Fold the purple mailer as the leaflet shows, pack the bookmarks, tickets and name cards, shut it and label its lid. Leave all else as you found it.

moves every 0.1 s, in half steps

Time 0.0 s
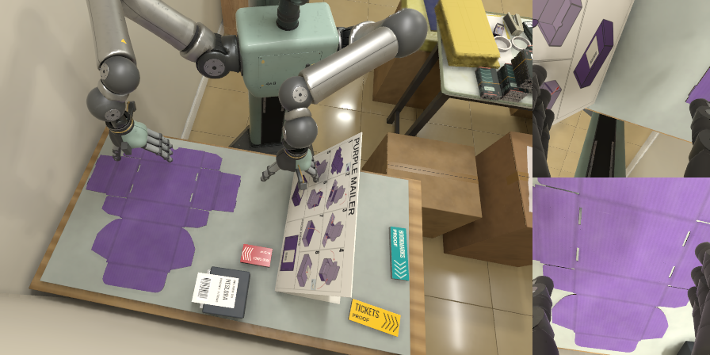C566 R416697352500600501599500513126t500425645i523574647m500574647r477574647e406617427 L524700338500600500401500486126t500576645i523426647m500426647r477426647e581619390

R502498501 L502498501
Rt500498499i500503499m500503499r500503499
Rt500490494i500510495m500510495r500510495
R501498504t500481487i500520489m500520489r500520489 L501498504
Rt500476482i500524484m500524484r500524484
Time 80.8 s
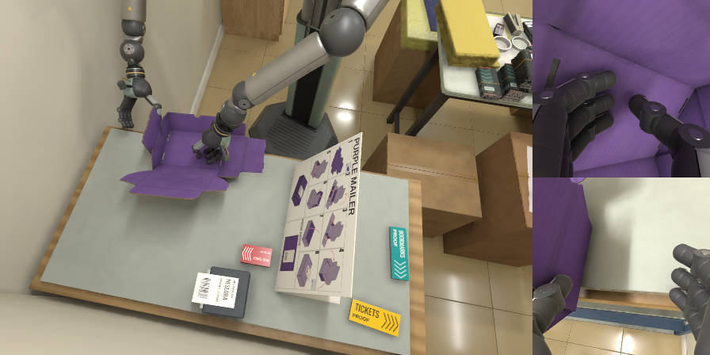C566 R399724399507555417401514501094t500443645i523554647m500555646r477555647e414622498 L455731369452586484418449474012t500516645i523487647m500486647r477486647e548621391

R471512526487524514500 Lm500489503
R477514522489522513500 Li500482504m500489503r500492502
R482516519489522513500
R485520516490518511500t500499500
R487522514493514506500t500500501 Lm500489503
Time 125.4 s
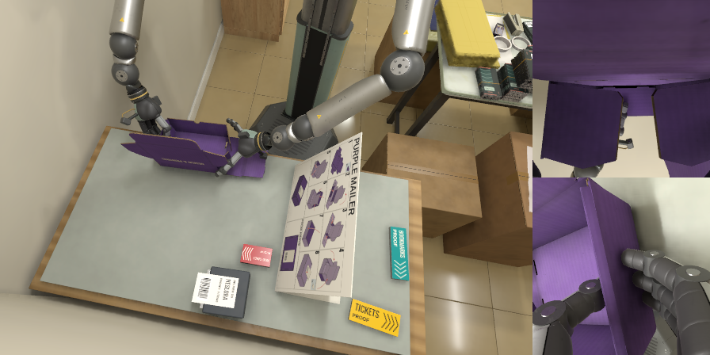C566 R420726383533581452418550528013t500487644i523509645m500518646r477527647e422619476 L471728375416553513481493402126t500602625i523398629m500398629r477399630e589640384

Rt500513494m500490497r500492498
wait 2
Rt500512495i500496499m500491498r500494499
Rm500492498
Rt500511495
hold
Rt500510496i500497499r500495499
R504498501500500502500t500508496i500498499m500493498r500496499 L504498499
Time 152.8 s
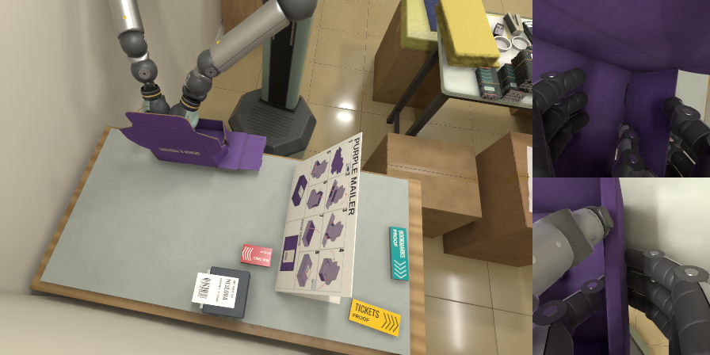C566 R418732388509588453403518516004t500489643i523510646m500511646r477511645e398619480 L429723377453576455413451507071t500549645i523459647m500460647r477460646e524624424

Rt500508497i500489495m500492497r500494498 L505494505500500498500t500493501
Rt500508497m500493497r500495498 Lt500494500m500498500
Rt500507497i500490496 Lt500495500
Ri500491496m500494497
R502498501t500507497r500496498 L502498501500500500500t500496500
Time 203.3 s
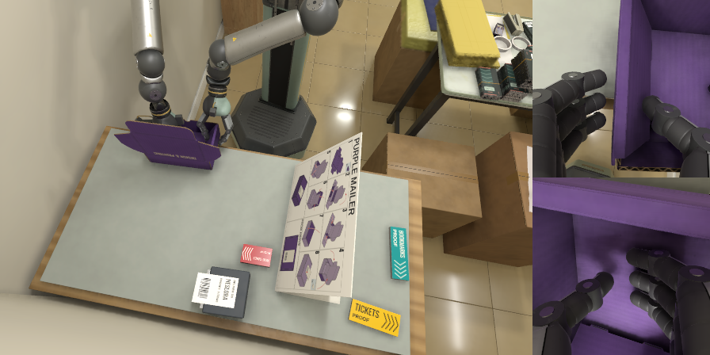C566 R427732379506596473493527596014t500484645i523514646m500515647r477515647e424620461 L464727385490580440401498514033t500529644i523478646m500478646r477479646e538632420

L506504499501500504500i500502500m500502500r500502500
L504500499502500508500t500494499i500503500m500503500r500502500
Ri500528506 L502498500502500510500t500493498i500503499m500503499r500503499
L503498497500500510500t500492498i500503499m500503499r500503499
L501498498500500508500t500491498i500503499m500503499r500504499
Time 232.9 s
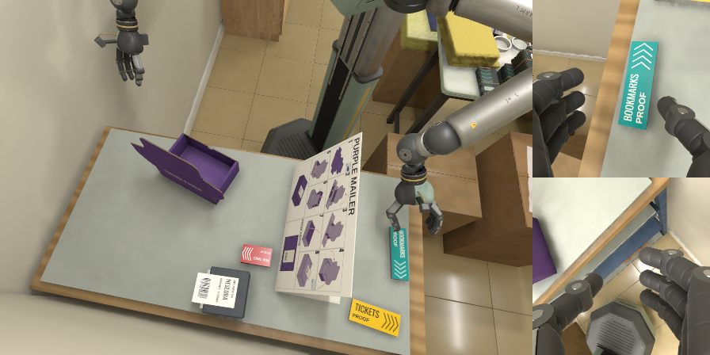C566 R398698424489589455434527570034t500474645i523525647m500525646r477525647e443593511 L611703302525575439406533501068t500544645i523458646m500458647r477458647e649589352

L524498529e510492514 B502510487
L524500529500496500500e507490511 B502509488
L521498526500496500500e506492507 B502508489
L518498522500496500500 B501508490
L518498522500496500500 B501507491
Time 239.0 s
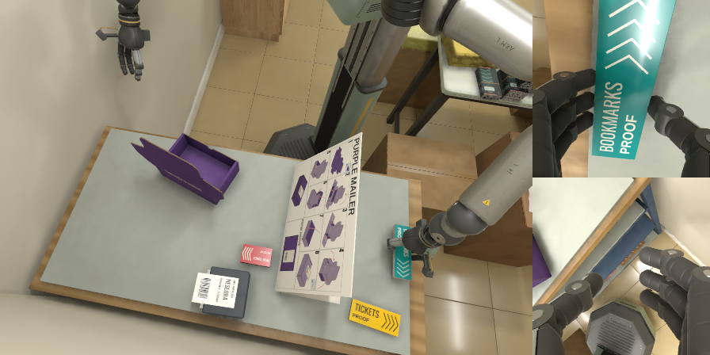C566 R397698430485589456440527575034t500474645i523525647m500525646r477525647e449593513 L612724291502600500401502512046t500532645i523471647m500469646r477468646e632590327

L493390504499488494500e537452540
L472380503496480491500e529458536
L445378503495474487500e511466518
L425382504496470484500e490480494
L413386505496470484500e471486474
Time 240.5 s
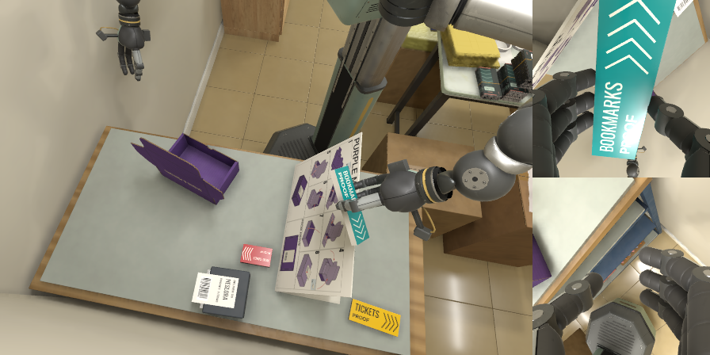C566 R397698430485589456440527575034t500474645i523525647m500525646r477525647e449593512 L548648301441580511428454449046t500532645i523471647m500469646r477468646e648586345

L406532552516488500500
L408552562516488496500
L408568570516488496500e460526448
L411578575516488496500e447530443
L413584581516488496500
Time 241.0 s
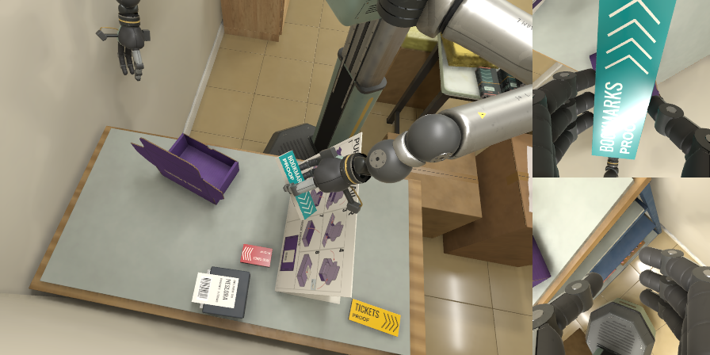C566 R397698430485589456440527575034t500474645i523525647m500525646r477525647e449593513 L523666319443580517432466435046t500532645i523471647m500469646r477468646e637593331

L413588583516486496500
L412592586516486496500
L409586582516488496500
L408576578517488494500
L409566572515488494500
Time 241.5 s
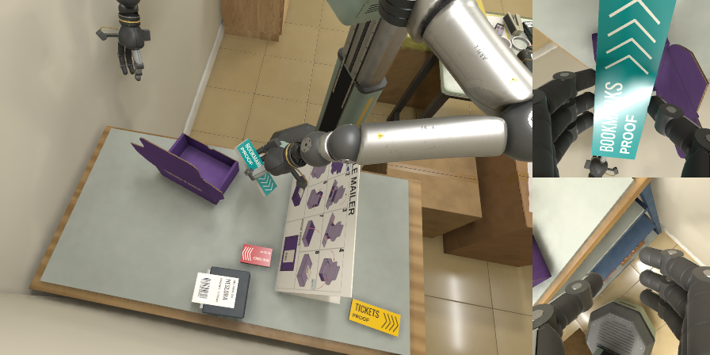C566 R397698430485589456440527575034t500474645i523525647m500525646r477525647e449593513 L498689341445580523440480423046t500532645i523471647m500469646r477468646e609598313

L411550563507488486500
L411532557497488472500e321514468
L408520554491488463500e294498485
L405514550488490462500e287490511
L405516550488490460500e287490540
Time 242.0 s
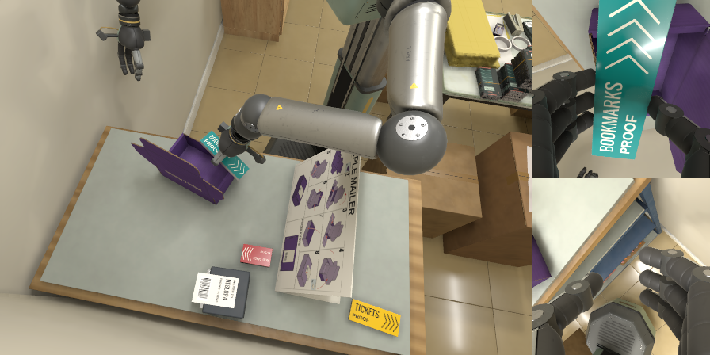C566 R397698430485589456440527575034t500474645i523525647m500525646r477525647e449593513 L473698355468594514444493417046t500532645i523471647m500469646r477468646e561600308

L406516546488488460500
L417520539488488458500
L429526528488490460500
L450544506491492471500
L473548492494496485500
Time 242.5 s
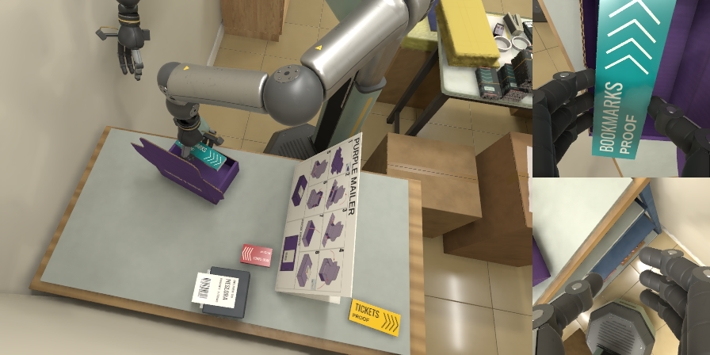C566 R396698430485589456440528575034t500474645i523525647m500525646r477525647e449593513 L455705361498600503451501413046t500532645i523471647m500469646r477468646e517601330

L491528490
L501506496500500500500
hold
hold
hold
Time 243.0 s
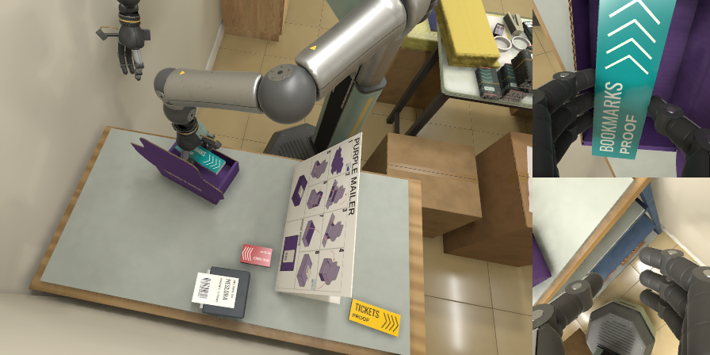C566 R397698430485589456440527575034t500474645i523525647m500525646r477525647e449593513 L454709359501600502452502413046t500532645i523471647m500469646r477468646e514603333

hold
L500498498
L501498498
hold
hold
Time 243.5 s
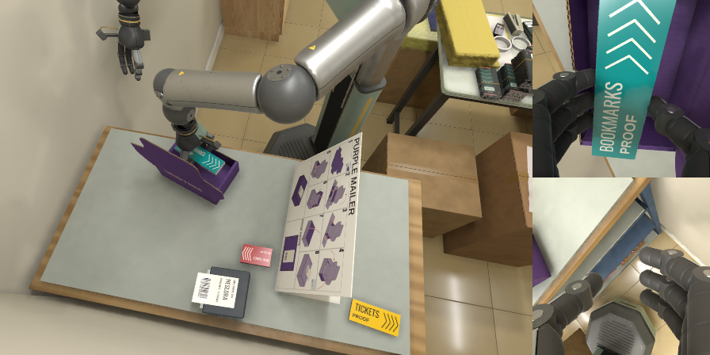C566 R397698430485589456440527575034t500474645i523525647m500525646r477525647e449593513 L453709359501600502451502413046t500532645i523471647m500469646r477468646e514603333

L502498501
L502502500
L498536490
L495576479
L498588482
L500578490
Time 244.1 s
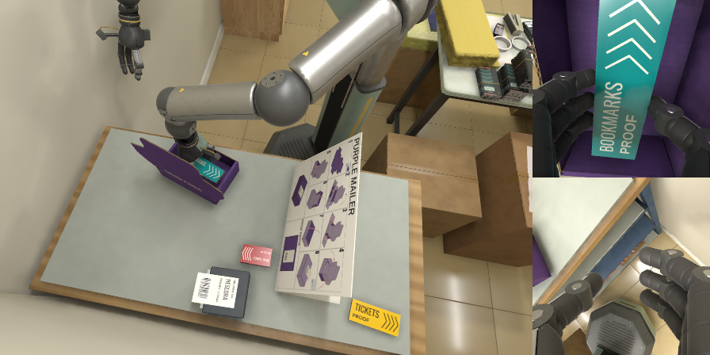C566 R397698430485589456440527575034t500474645i523525647m500525646r477525647e449593513 L452723356501600502451502413046t500532645i523471647m500469646r477468646e513611337

L502556500
L502536501
L502516501
L504506501t500489498i500510498r500504500
Lt500495500i500504500m500502500r500502500
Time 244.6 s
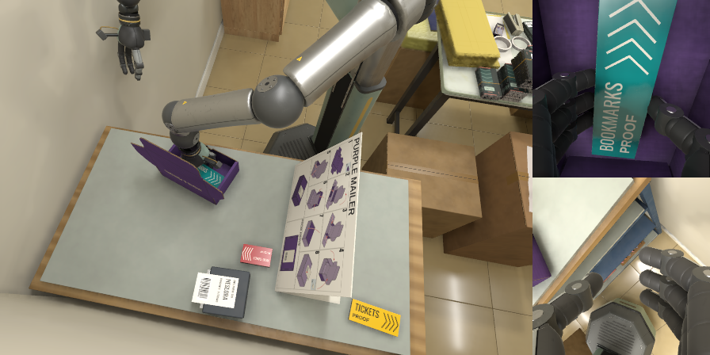C566 R397698430485589456440527575034t500474645i523525647m500525646r477525647e449593513 L452732356501600502451502413046t500532645i523471647m500469646r477468646e511617340

Lt500501500i500499500m500499500r500499500
hold
Lt500501500i500499500m500499500
Lt500501500m500499500r500499500
Lt500503500i500498500m500498500r500498500
Lt500506500i500494500m500496500r500495500
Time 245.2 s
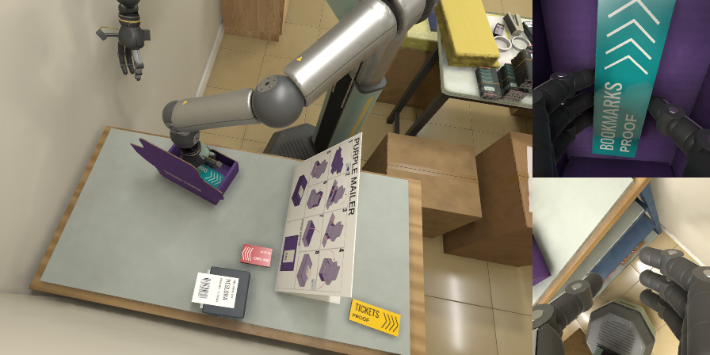C566 R397698430485589456440527575034t500474645i523525647m500525646r477525647e449593513 L452732356501600501451501413050t500534645i523468647m500466647r477465647e511617340

Lt500507500i500492499r500496500
Li500495500r500498500
Lt500505500i500498500
Lt500504500
Li500501500
Lr500501500
Lt500502501
Lt500501501
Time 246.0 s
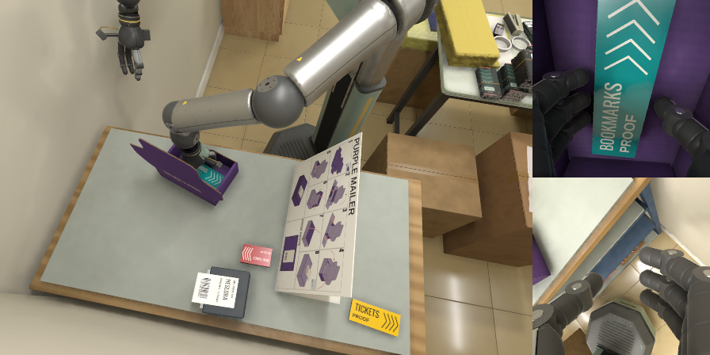C566 R397698430485589456440527575034t500474645i523525647m500525646r477525647e449593513 L452732356501600502451502413060t500541645i523463647m500464647r477463647e511617340

hold
L502488500t500500501
L501458498e495472495
L500424500t500498500
L502394501
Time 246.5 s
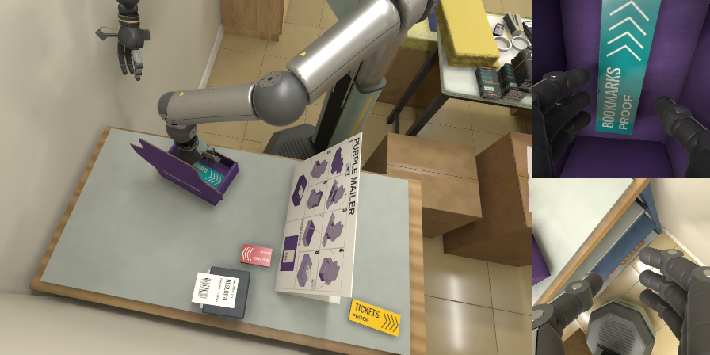C566 R396698430485589456440527575034t500474645i523525647m500525646r477525647e449593513 L452724355500600501451502413060t500541646i523463647m500464647r477463647e512611337

L513388511500500502500
L531398525504500507500
L553422524508500517500e569454438
L578448499515498527500e613470415
L598466480518498533500i500499500m500499500r500499500
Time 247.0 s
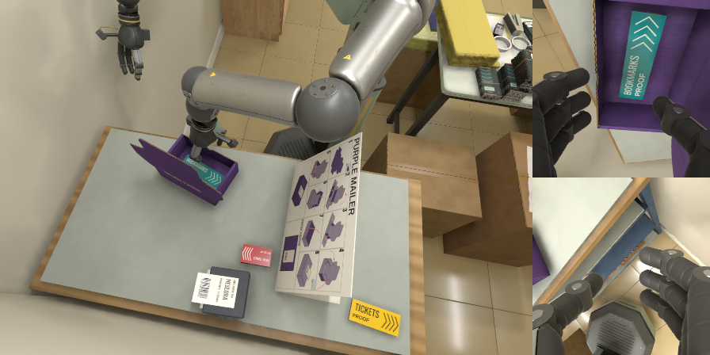C566 R396698431485589456440528575034t500474645i523525647m500525646r477525647e449593513 L465700358485598509452500412058t500540645i523463647m500464647r477463647e530598320

L607474467519498535500t500503500i500496500m500495500r500495500e681504423
L606476462519498535500t500507500i500492500m500492500r500492500e693502446
L607478459518498533500t500508500i500492500m500491500r500492500
L606470453513498530500m500494500r500494500
L604460444509496527500
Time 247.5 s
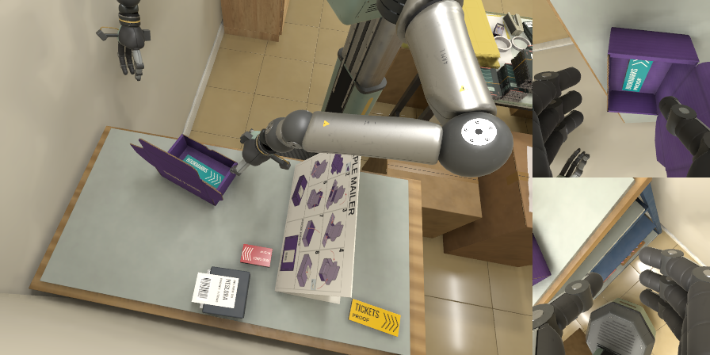C566 R397698430485589456440527575034t500474645i523525647m500525646r477525647e449593513 L493692346456587522454500411074t500546645i523455647m500455647r477455647e584599307

L599446432501494520500
L591436426492494510500
L585426417489494505500e619506557
L577418411488494503500e598510556
L576414405488492503500e582510556
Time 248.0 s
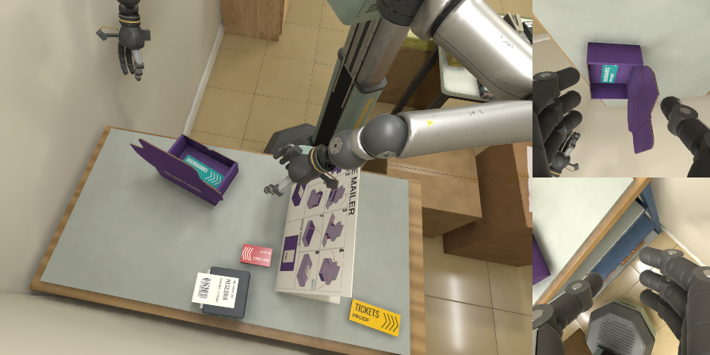C566 R397698430485589456440527575034t500474645i523525647m500525646r477525647e449593513 L516673324447584514459489409075t500547645i523454647m500454647r477454647e625599322

L575416403488492501500e561504549
L573420402488492501500e545498540
L573426402488492503500e534496531
L575434403488492503500e527498526
L576446405486494503500e522496521
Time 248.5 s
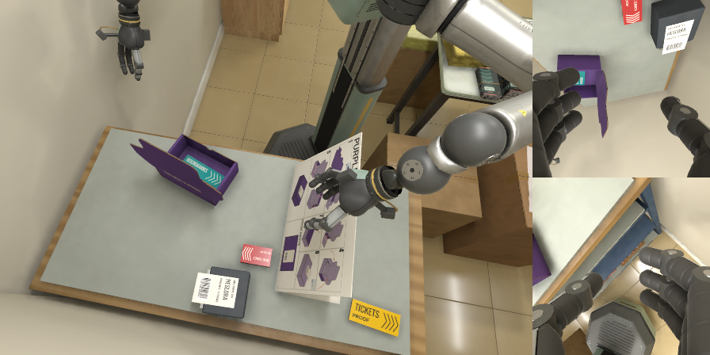C566 R397698430485589456440527575034t500474645i523525647m500525646r477525647e449593513 L533654299444583502466479409075t500547645i523454647m500454647r477454647e639599333

L580466408485492499500e519490518
L586484415486492493500e513486511
L593506419486490483500e506476507
L602530419483488473500e502472500
L602552421482488467500e493478496
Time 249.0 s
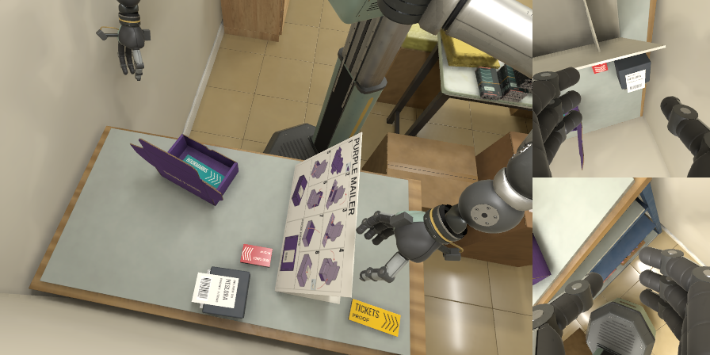C566 R397697430485589456440527575034t500474645i523525647m500525646r477525647e449593512 L561654272456588484470469410076t500547645i523454647m500454647r477454647e643595337

L599566426484490467500e494482491
L589576433484490467500e488490486
L572578439486488468500e480492476
L553588446501490471500e455496451
L537598448517494477500e422502426
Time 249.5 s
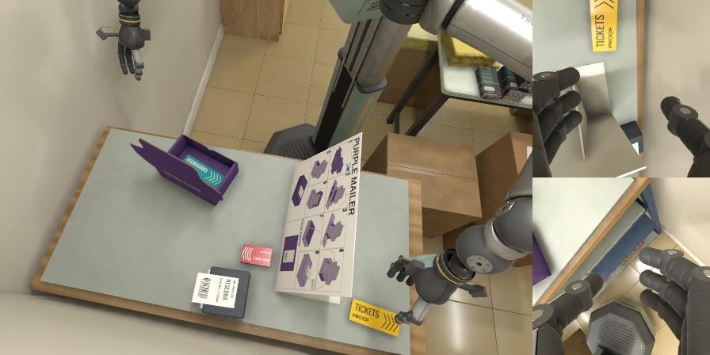C566 R397698430485589456440527575034t500474645i523525647m500525646r477525647e449593512 L582677254484596477468473409076t500547645i523454647m500454647r477454647e637592331

L527608452526496481500e397510416
L521612460528496481500e380520414
L516612471527496483500e366534424
L511608485523494484500
L509594494514496488500
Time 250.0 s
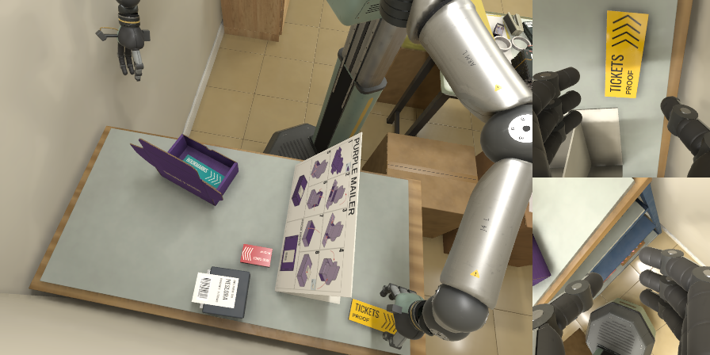C566 R397698430485589456440527575034t500474645i523525647m500525646r477525647e449593513 L586707245500600501470501405076t500547645i523454647m500454647r477454647e604599311

L506586501
L505558505
L503522505
hold
hold
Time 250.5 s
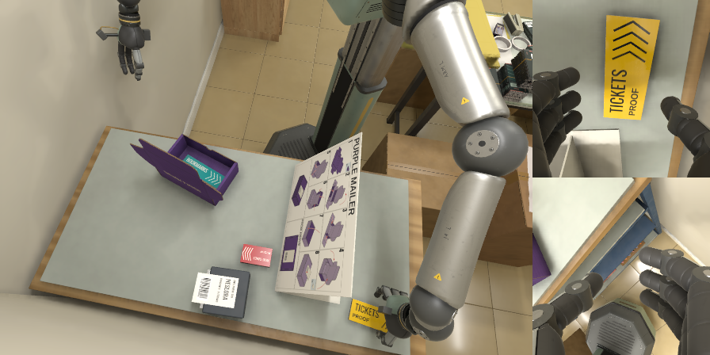C566 R397698430485589456440527575034t500474645i523525647m500525646r477525647e449593513 L587718245501600502470502405076t500547645i523454647m500454647r477454647e595604309

L500496502500500500500
hold
L500510500i500499500
L500548498
L498576499t500498500i500502500m500502500r500502500
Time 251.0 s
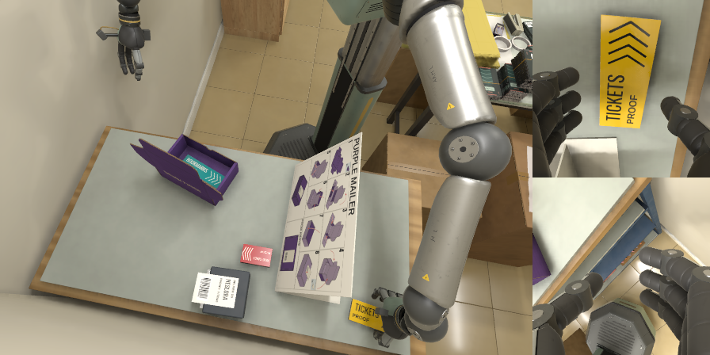C566 R397698430485589456440527575034t500474645i523525647m500525646r477525647e449593513 L586725244501600502470502405075t500547645i523454647m500454647r477454647e591608309

L498568500t500496500i500505500m500505500r500505500
L500544502
L503516503t500496500i500505500m500505500r500505500
Lt500496500i500505500m500505500r500505500
Li500505500m500505500r500505500
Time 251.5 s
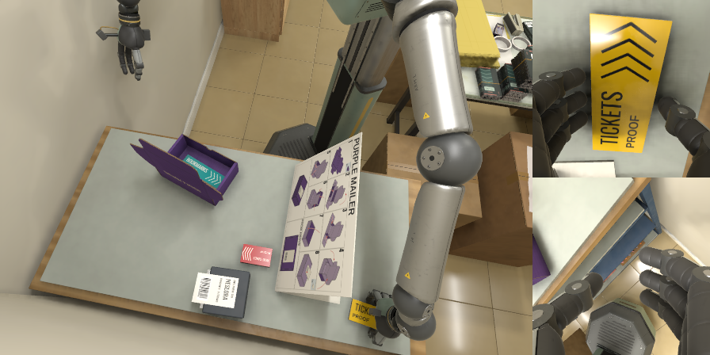C566 R397698430485589456440527575034t500474645i523525647m500525646r477525647e449593513 L586733244500600501470501405066t500544645i523460647m500461647r477461647e586617310

Li500505500m500505500r500505500
Lt500495500m500505500r500505500
L501502504m500505500r500505500
Lm500505500r500505500
Lt500495500i500505500m500505500r500505500
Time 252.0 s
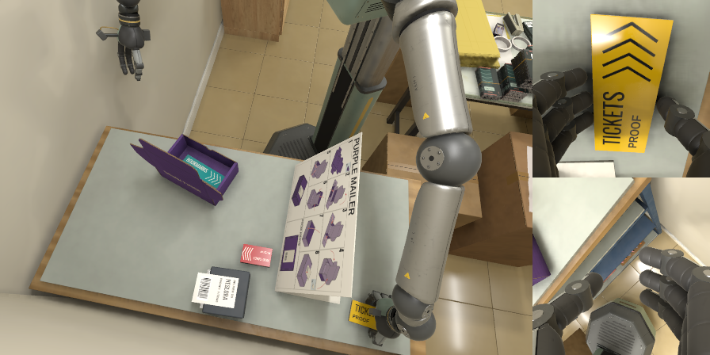C566 R397698430485589456440527575034t500474645i523525647m500525646r477525647e449593513 L586733244501600501470501405060t500543645i523461647m500466647r477467647e586617310

Li500505500m500505500r500505500
Li500505500m500505500r500506500
Lt500495500i500505500m500505500r500506500
Lt500499500i500505500m500506500r500500499
Li500505500
Li500505500m500501500
Lt500499500i500505500
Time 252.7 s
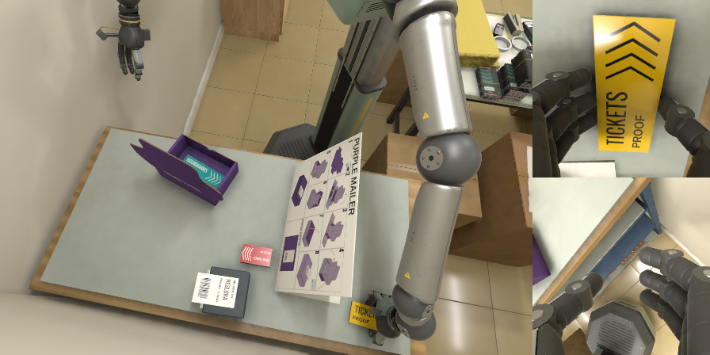C566 R397698430485589456440527575034t500474645i523525647m500525646r477525647e449593513 L586732244501600502470502405056t500544645i523465647m500470647r477470646e586617310

Li500505500
Li500505500
hold
Li500506500
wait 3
Lr500499501
Lt500499500
Lt500496500i500503499m500503499r500501500
Lt500490499i500506499m500505499r500505499
Lt500485498i500508498m500508498r500507498
L500498502i500506499r500506499
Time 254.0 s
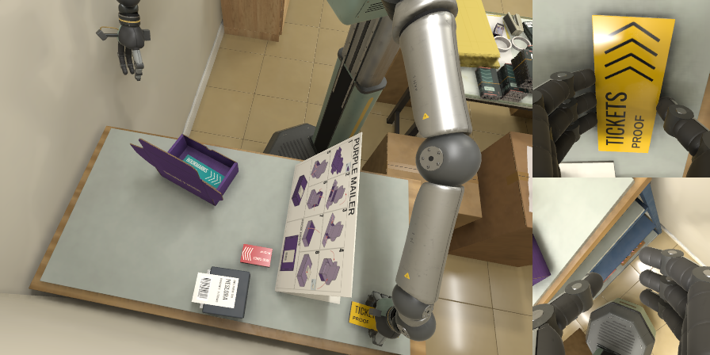C566 R397698430485589456440527575034t500474645i523525647m500525646r477525647e449593513 L586733244501600501470501405055t500542645i523469646m500470647r477471646e586617310

L500494502t500486498m500510498r500507499
Li500505499
L501492504
L501466504
L501434504
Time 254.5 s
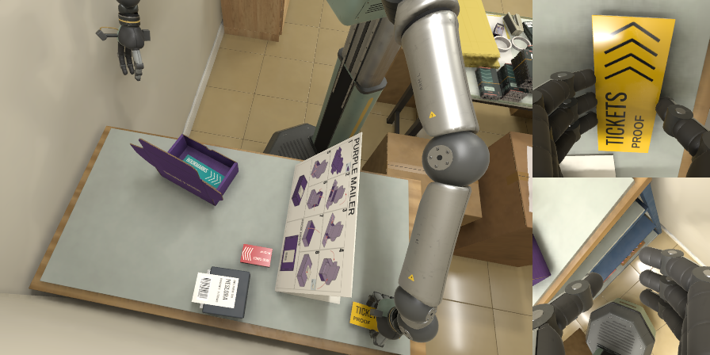C566 R397698430485589456440527575034t500474645i523525647m500525646r477525647e449593513 L586728243501600501470502405053t500541644i523469646m500471646r477471646e587614309

L501402506495502503500
L500378510489502507500
L498364519482502511500
L493364531479504514500
L487362538477504516500
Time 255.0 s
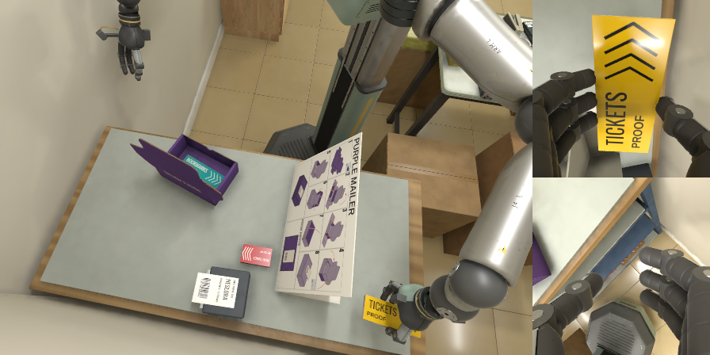C566 R397698430485589456440527575034t500474645i523525647m500525646r477525647e449593513 L585695248492599487468485407053t500541644i523469646m500471646r477471646e617594317

L478362546475504516500
L472374552478504518500
L467392558484506520500
L453404561496508524500
L434412566507508529500
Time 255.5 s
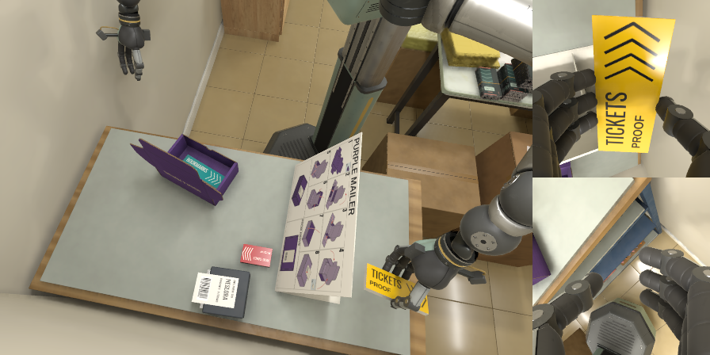C566 R397698430485589456440527575034t500474645i523525647m500525646r477525647e449593513 L574664262472593475468466411053t500541644i523469646m500471646r477471646e641587336

L415422572516510533500
L398432579519512535500e502520501
L391446584518512533500e501530496
L396464587518512533500
L403486590518510522500
